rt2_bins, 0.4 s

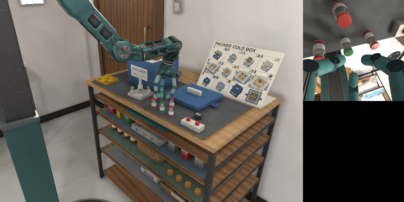R 489 -43 959, -39 -31 -87, -36 -82 45, 32, tips 0 -25 152, 21 12 152, -21 12 153. Base. Camera -141 -880 1438, 50 75 -44, 83 -56 0

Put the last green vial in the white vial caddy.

0 129 128 104 128 129 128 199 128 128 128 128 128 128 128 128 128 128 128 128
